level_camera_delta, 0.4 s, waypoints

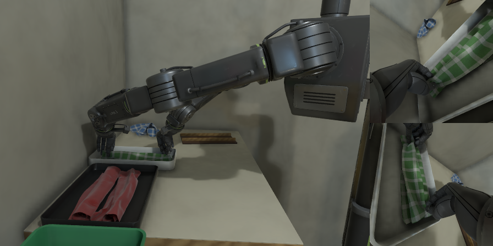R -60 340 940, 13 98 12, -69 0 72, 0, tips 14 37 103, 17 48 106, 3 44 104, -11 41 103, -23 42 92. L -267 344 912, -14 99 1, 7 2 -100, 0, tips 13 -40 102, 18 -50 106, 3 -50 104, -11 -44 102, -24 -46 92. Base. Camera 373, 1 24 97, 100 -2 0

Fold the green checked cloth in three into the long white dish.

R500500504501501498500t501515493i499488495m501498499r500500500l500502500 L502502504500500499500t502489495i499512496m500503499r500499500l500499500 B500500500
